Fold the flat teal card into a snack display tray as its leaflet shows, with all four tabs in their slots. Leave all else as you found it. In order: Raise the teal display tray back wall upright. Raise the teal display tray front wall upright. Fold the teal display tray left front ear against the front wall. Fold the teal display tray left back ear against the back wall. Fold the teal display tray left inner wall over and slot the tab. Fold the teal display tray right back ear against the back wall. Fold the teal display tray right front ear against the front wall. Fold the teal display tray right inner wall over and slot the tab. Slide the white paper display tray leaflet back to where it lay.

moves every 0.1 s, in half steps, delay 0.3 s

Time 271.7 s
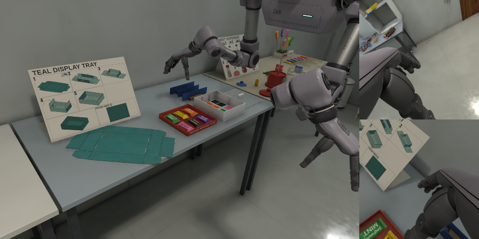C529 R503600539488599490412495547096t515488623i526606624m505606625r484606622l460602603e594584575 L600599372495600492421501561096t515512623i526395624m505394625r484394622l460398603e629580452

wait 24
Rt500499500i500501500
Rt500494498i501508496m500504498r500502499
Rt500485493i502517491m500512493r499509495l499505497
Rt500479488i503523485m500521486r498518488l498509494
Rt500481486i502521483m500520484r498519486l496516487
Rm500512490r498517486l496516485
Ri501505493m500507493
hold
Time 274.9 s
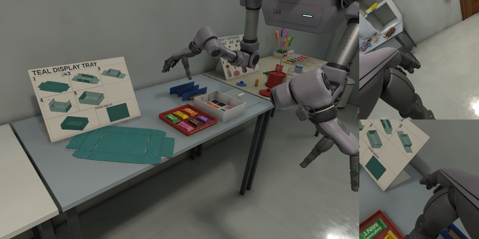C529 R503600539488599490412495547096t515470614i528624614m505623615r482620613l459609599e594584575 L600599372495600492421501561096t515512623i526395624m505394625r484394622l460398603e629580452

Ri500501499l499504495
hold
R497500494501498501500 L500498503497504500500t500498501i500502501m500502500r500502500l500501501
R485500470503488506500 L497494511492514500500t500495501i499505501m500506500r501506500l501504502
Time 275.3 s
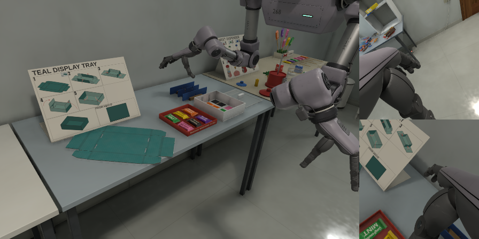C529 R503600539488599490412495547096t515462607i529632605m505633605r481633602l456622585e594584575 L600599372495600492421501561096t515512623i526395624m505394625r484394622l460398603e629580452

R471498444505478511500 L494490520487526498500t500492501i499508501m500509500r501509500l501506503
R466498433505474514500 L494488525483532497500t500490501i499509500m500510500r501510500l501507503
R467498434505474514500 L494486525482532498500t500490500i499509500m500510500r501510500l501506503
R466500436505474514500 L495488527482532498500t500490500i499510500m500510500r501510500l501506502
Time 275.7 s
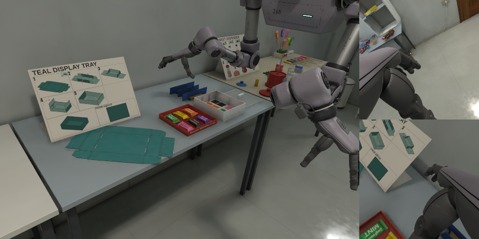C529 R501599535486599491409491541096t515462607i529632604m505633605r481633602l455625582e594585568 L599599373495599488425504567095t515508624i525399626m505398625r484398622l461401605e630582457

R466500433505474514500 L495488524483532500500t500490500i499510500m500510500r501510500l502507502
R466498433505474514500 L495490518487526501500t500489500i499510500m500511500r501510500l502509501
R466498436504474513500 L497492514491522503500t500489500i499510500m500511500r501510500l502509501
R464498434505474514500 L497492511493520504500t500490500i499510500m500510500r501510500l502509500
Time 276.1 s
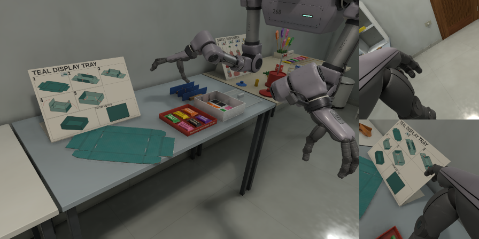C529 R493599521478597492405480522096t515462607i529632604m505633605r481633602l455625582e593586556 L598596378492597477444515581069t515495625i524412626m505411625r486412622l463409608e635584471

R466500436505474514500 L497494511494518503500t500498500i500505500m500505500r500505500
R467500434504474513500 L497494511494518503500t500498500i500503500m500503500r500503500l501505500
R464498434504474513500 L498494513494520503500t500500499i500502500m500501500l501504500
R466498436505474514500 L498496513494520503500t500491499i500506499m500503500
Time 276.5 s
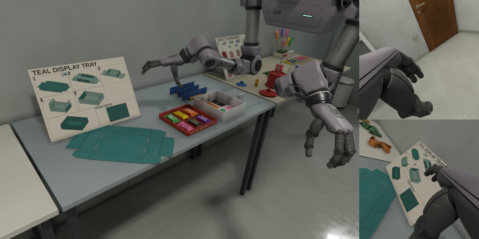C529 R485599506470595491405470502096t515462607i529632604m505633605r481633602l455625582e589586548 L597594381486595472458520588043t515482625i523425626m505425625r487424622l465421609e638585478

R466500436505472514500 L497494511493520504500t500499500i500501500m500501500r500501500l500501500
R466500436505472514500 L496496513491520503500t500498500i500501500m500501500
R466498436504474513500 L497496511491520503500t500502500i500498500m500499500
R466498436504474513500 L497496511490520504500i500498500
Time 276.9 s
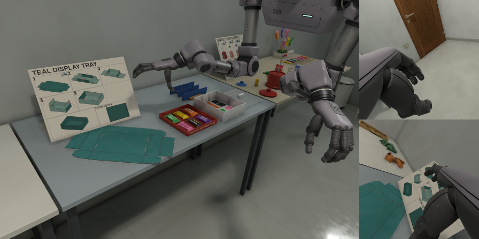C529 R477598492462592489410461482096t515462607i529632604m505633605r481633602l455625582e583585542 L596592384480593470471524593035t515478624i523429625m505427625r487426622l466426609e643585483

R466500436505474514500 L497494511489520503500
R464500437505474514500 L494496514489518503500
R464500437504474513500 L493498513487518504500
R464498437504474513500 L494498511487518504500
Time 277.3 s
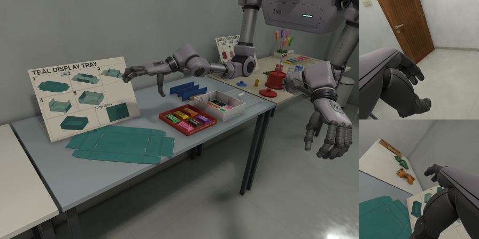C529 R469598477456588485420453463096t515462607i529632604m505633605r481633602l455625582e575584537 L595591386474591467485530594038t515480624i523427625m505427625r487426622l466426609e648585488

R464500437505474514500 L494498511489518503500
R464500437505474514500 L493498510487518501500
R464498437504474513500 L491498511487518501500
R464498437504474513500 L493500513487516501500
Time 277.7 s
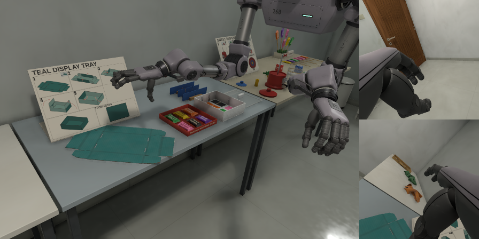C529 R461598463450584479434448446096t515462607i529632604m505633605r481633602l455625582e565581531 L593590389467587463497538592038t515480624i523427625m505427625r487426622l466426609e653585493

R464500437505474514500 L490500513486516503500
R464500437507474513500 L484500518482522501500
R464500437505474511500 L478502521477528502500
R463498436504472513500 L476504524477530502500
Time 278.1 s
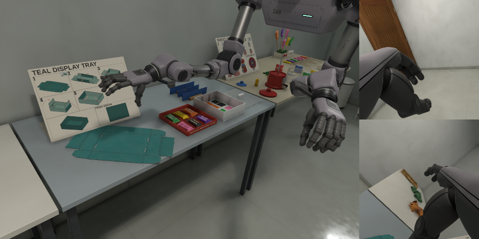C529 R453597449446580473451444433096t515462607i529632604m505633605r481633602l455625582e555576524 L591590391462583459508547588038t515480624i523427625m505427625r487426622l466426609e657584497

R464500434507472513500 L474506522479530501500
R463498436507472513500 L470506521483530500500
R467498443505476511500 L470506518486532497500
R479498467501486507500 L466508519485532495500
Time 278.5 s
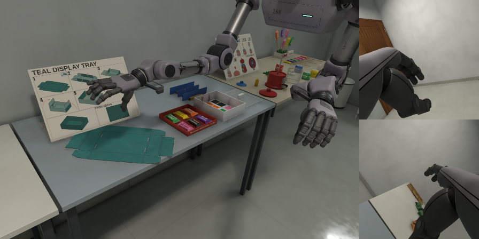C529 R446597435445576465472444422096t515462607i529632604m505633605r481633602l455625582e542566516 L586590396452575455524561576038t515480624i523427625m505427625r487426622l466426609e661582501

L464510521483530494500
L463512522483528494500
L460514522480526494500
L456516520480522494500
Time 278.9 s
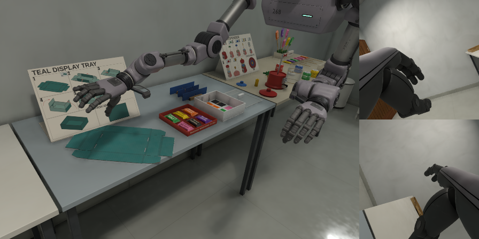C529 R440597425444573460486445418096t515462607i529632604m505633605r481633602l455625582e532556512 L578591400444571458541568560038t515480624i523427625m505427625r487426622l466426609e661582500

L454518522482522495500
L454518522482526495500
L456518520482530495500
L454516519483532497500
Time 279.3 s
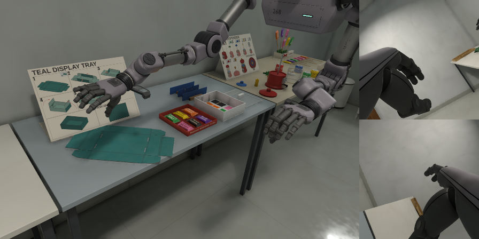C529 R440597425444573460486445418096t515462607i529632604m505633605r481633602l455625582e532556512 L569594405440568458554574541038t515480624i523427625m505427625r487426622l466426609e659583499

L454516519483532500500
L454518519483534500500
L454520519483536497500
L454518519483536497500
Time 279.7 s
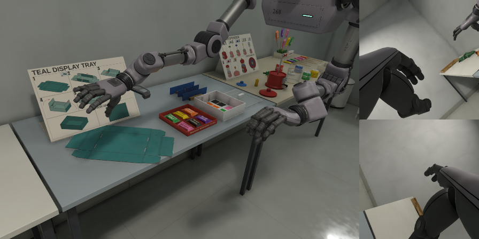C529 R440597425444573460486445418096t515462607i529632604m505633605r481633602l455625582e532556512 L559598409433564462562576519038t515480624i523427625m505427625r487426622l466426609e660585490

L459516518484532498500
L474510511490520498500
hold
hold
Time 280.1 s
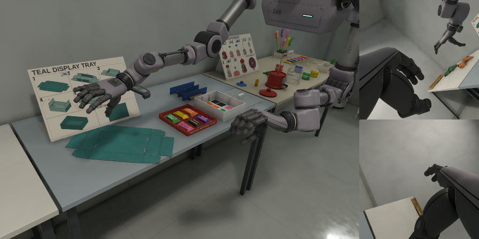C529 R440597425444573460486445418096t515462607i529632604m505633605r481633602l455625582e532556512 L549601414425560471564577493038t515480624i523427625m505427625r487426622l466426609e658586479

hold
hold
B500499499
B502490494
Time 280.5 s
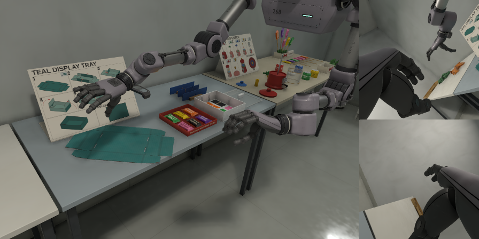C529 R440597425444573460486445418096t515462607i529632604m505633605r481633602l455625582e532556512 L547602415424560474564576487038t515480624i523427625m505427625r487426622l466426609e658586478

B504475485
B507460476
B508450470
R496498504 B508450470
B507457474
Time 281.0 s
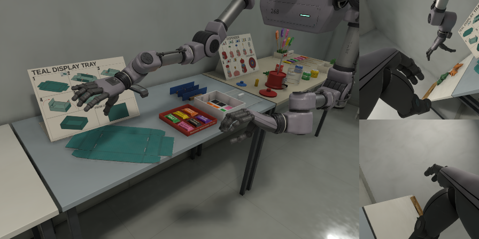C529 R433597434443573462484444418096t515462607i529632604m505633605r481633602l455625582e524556521 L540602421423560476564576485038t515480624i523427625m505427625r487426622l466426609e649586482

B505470482
B502487492
hold
hold
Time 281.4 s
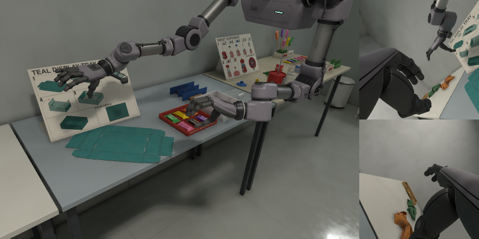C529 R409597465440573467477445420096t515462607i529632604m505633605r481633602l455625582e510556542 L514602442422560483562576480038t515480624i523427625m505427625r487426622l466426609e631586493

hold
hold
hold
hold
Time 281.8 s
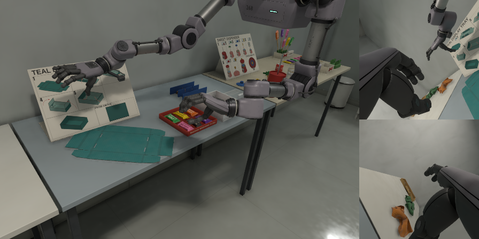C529 R409597466440573467477444420096t515462607i529632604m505633605r481633602l455625582e510556542 L513602443422560483562576479038t515480624i523427625m505427625r487426622l466426609e630586493

hold
hold
R500506500e500506500 L500506500e500506500
R500518500e500518500 L500518500e500518500
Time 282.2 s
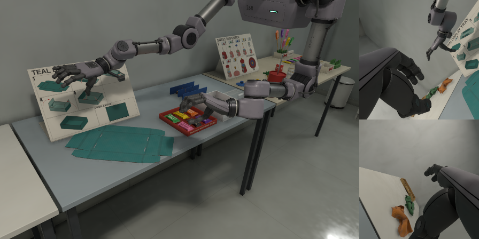C529 R408597467440573467477445420096t515462607i529632604m505633605r481633602l455625582e510556542 L513602444422560483562576479038t515480624i523427625m505427625r487426622l466426609e630586493

R500532500e500532500 L500530500e500532500
R500542500e500540500 L500542500e500540500
R500550500e497538500 L500550500e501542499
R500550500e497538500 L500550500e503540497
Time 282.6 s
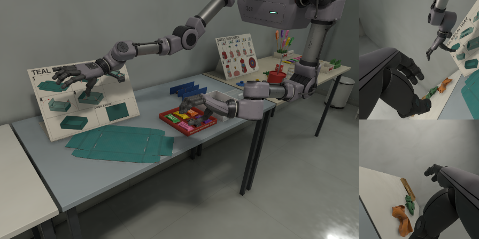C529 R408599467440573467477445420096t515462607i529632604m505633605r481633602l455625582e510560542 L513605444421560483562576479038t515480624i523427625m505427625r487426622l466426609e630590493

R500544500e499538501 L500544500e501540499
R500542500e500540500 L500542500e500542500
R500538500e500540500 L500540500e500540500
R500540500e500542500 L500540500e500542500
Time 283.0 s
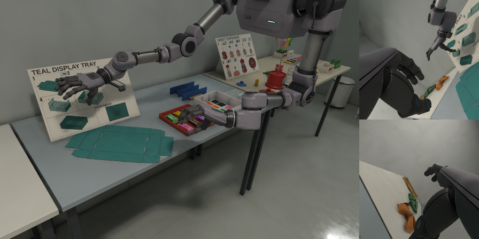C529 R408610467440573467477445420096t515462607i529632604m505633605r481633602l455625582e509568542 L513616444421560483562576479038t515480624i523427625m505427625r487426622l466426609e630599493

R500540500e500542500 L500540500e500542500
R500542500e500540500 L500540500e500542500
R500542500e500540500 L500542500e500540500
R500540500e500542500 L500540500e500542500
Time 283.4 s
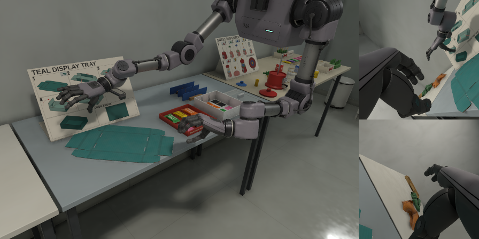C529 R408619467440573467477445420096t515462607i529632604m505633605r481633602l455625582e509577542 L513624444421560483562576479038t515480624i523427625m505427625r487426622l466426609e630608493

R500538500e500540500 L500538500e500540500
R500536500e500542500 L500536500e500540500
R500528500e504544501 L500528500e499540504
R500516500e503530500 L500514500e499526504
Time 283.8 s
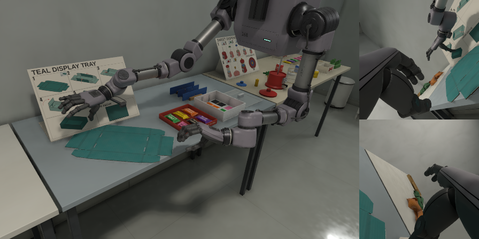C529 R408628467440573467477445420096t515462607i529632604m505633605r481633602l455625582e509586542 L513633444421560483562576479038t515480624i523427625m505427625r487426622l466426609e630617493

hold
hold
hold
hold
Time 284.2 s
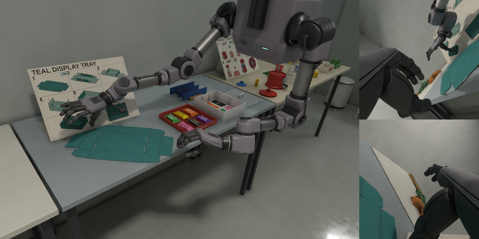C529 R408633467440573467477445420096t515462607i529632604m505633605r481633602l455625582e510592542 L513638444421560483562576480038t515480624i523427625m505427625r487426622l466426609e630623493

hold
hold
hold
hold
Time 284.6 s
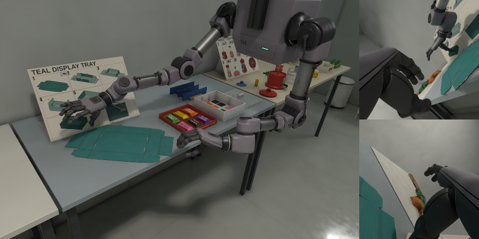C529 R408633467440573467477445420096t515462607i529632604m505633605r481633602l455625582e510592542 L513638444421560483562576479038t515480624i523427625m505427625r487426622l466426609e630622493

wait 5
L474504516510508502500
L450506532518514502500
R497498500 L437506536521516502500
L436508537523518503500
L440508536521518505500
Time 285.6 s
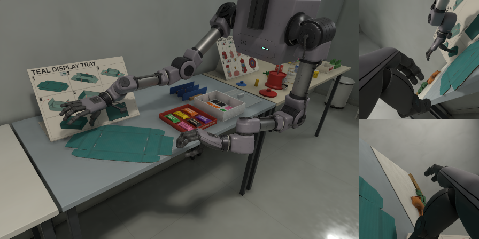C529 R409633467440573467477445420096t515462607i529632604m505633605r481633602l455625582e510592542 L510639446421560489561577481038t515480624i523427625m505427625r487426622l466426609e625622493

L444510534520516503500
L460518525516512502500
L481526512
L497528503503502500500
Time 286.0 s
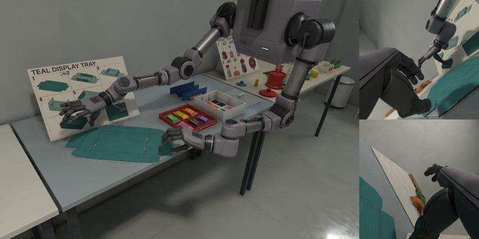C529 R408633467440573467477445420096t515462607i529632604m505633605r481633602l455625582e510592542 L496640455419558509557581486038t515480624i523427625m505427625r487426622l466426609e612621490

L503524500
L507514496
L511508492t499504501
L517506489t498507502
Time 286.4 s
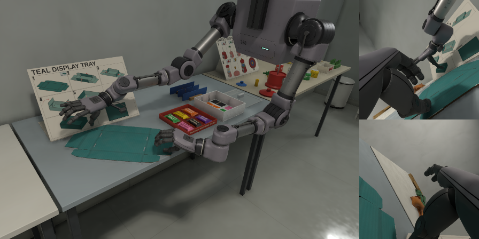C529 R408633467440573467477445420096t515462607i529632604m505633605r481633602l455625582e510592542 L492645458419557516556582488036t515478624i523427625m505427625r487426622l466426609e610621488

L521504488t498509502
L521504488t498510502
L520502489t498511501
L519488490t498512501
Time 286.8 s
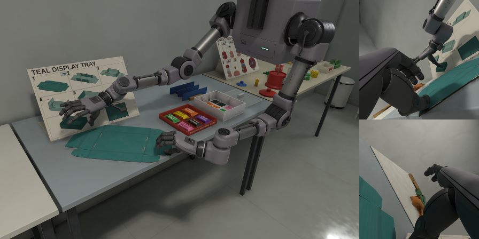C529 R408632467440573467477445420096t515462607i529632604m505633605r481633602l455625582e510592542 L494646456419557516555582489032t516473624i523427625m505427625r487426622l466426609e613621486

L521474491496498501500t498512501
L534480481493494507500t499509500
L549494473488488511500t500499500
L556504469487486512500t501495499
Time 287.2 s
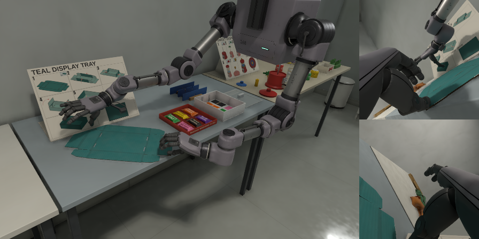C529 R408633467440573467477445420096t515462607i529632604m505633605r481633602l455625582e510592542 L498644454419557515556582488040t514482625i523427625m505427625r487426622l466426609e616622486

L551506470487488512500t501494500
L531504481491492508500
hold
Lt500499500
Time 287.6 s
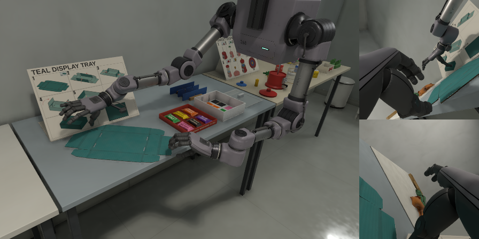C529 R408633467440573467477445420096t515462607i529632604m505633605r481633602l455625582e510592542 L508643448414551504550585486041t514483625i523427625m505427625r487426622l466426609e629622482

hold
hold
hold
hold
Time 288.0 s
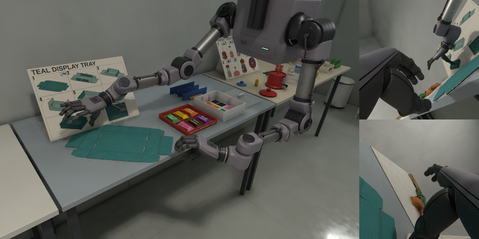C529 R408632467440573467477445420096t515462607i529632604m505633605r481633602l455625582e510592542 L510643446413549500548586485039t515480625i523427625m505427625r487426622l466426609e631622481

hold
hold
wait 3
R496502501 L486516511500500503500
R490502504 L471530522
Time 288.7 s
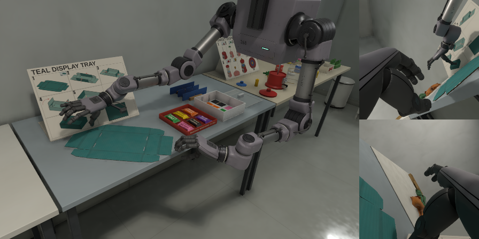C529 R408633467440573467477445420096t515462607i529632604m505633605r481633602l455625582e510592542 L510643446413549500548586485038t515480625i523427625m505427625r487426622l466426609e631622481

R487500507 L464532529
R487502507 L466530528501502501500
R490504504 L474520522
R489504503 L481508515500500500500
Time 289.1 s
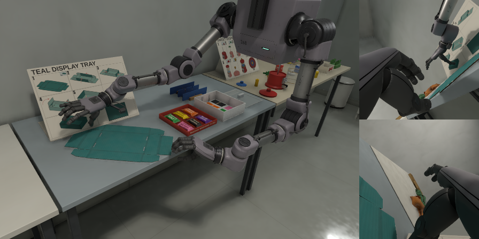C529 R406633467440573467477445420096t515462607i529632604m505633605r481633602l455625582e508591542 L505647450412548500547587485038t515480625i523427625m505427625r487426622l466426609e625622483

R489504503 L487496510
R489502505 L496488504
R490502504 L499484501
R490506504 L499484501
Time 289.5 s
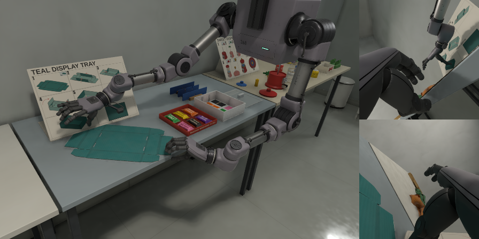C529 R404634468440573467477445420096t515462607i529632604m505633605r481633602l455625582e505587542 L501650453412547501546587485038t515480625i523427625m505427625r487426622l466426609e620622485

R489504503 L496484504
R489502503 L493484507
R491500503 L491488511
L487492518499498501500t501498499
